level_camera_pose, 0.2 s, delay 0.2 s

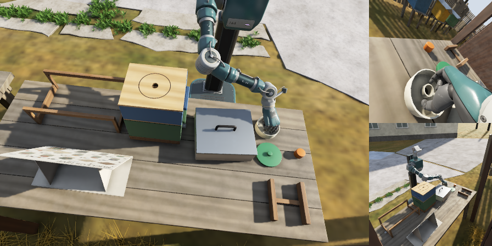R 496 1024 573, 0 100 0, 41 0 -91, 31, tips 15 15 125, 15 79 126, 6 44 74, -10 40 66, -22 39 60. Base. Camera 1052, 4 87 49, 100 -5 0
R624756393500600500541500409031t500500500i500500500m500500500r500500500l500500500 B500500500

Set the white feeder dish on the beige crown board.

R624757393500600500541500409029t500503500i500497500m500500499
